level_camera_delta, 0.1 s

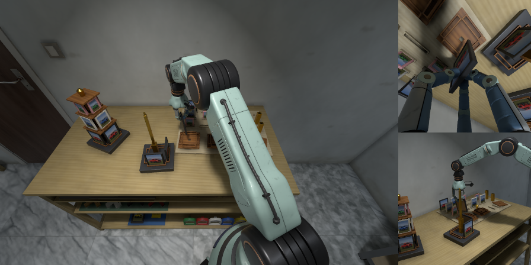R -98 588 650, -1 100 0, -97 -1 -25, 4, tips 0 -19 145, 5 1 146, -6 2 145. Base. Head -34 47. Camera 764, 0 74 68, 100 0 0

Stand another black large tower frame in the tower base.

R482503491497464504504t500512494i481490486m519491487 B500500500
